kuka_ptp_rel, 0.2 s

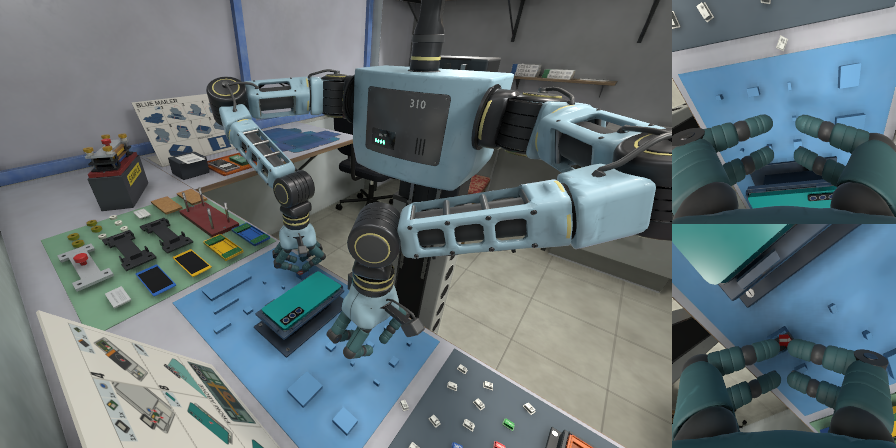R joints 92 37 -121 122 -105 65 -59, 340 -115 14, -1 -1 -100, 84 -55 0, 6, tips 18 -11 109, 19 11 109, -19 11 109, -19 -11 109. L joints 95 45 -112 109 -92 72 54, 435 167 66, -1 0 -100, 99 -17 -1, 19, tips 19 18 110, 19 -18 109, -19 -18 109, -19 18 109. Torso joints 712. Base. Camera 725 354 506, -64 -57 -52, -67 74 0

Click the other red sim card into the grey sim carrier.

R: PTP_REL {A1 -0.47, A2 0.01, A3 -0.21, A4 -0.26, A5 -0.60, A6 -0.48, A7 0.28}
R: GRIP(5.9)
L: GRIP(19.0)
